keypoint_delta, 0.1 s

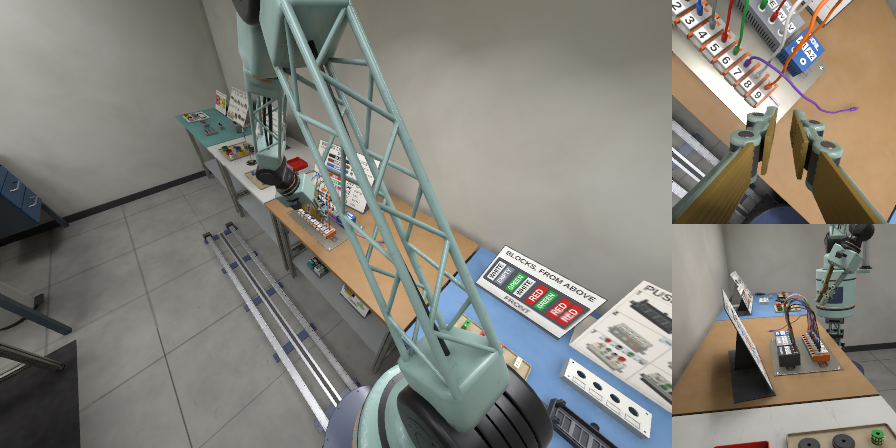R -65 660 729, 41 87 28, 91 -37 -19, 19. Base. Head -20 44. Camera 861, 0 70 72, 100 0 0

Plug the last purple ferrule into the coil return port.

R530507492519499480514487504 B500500500
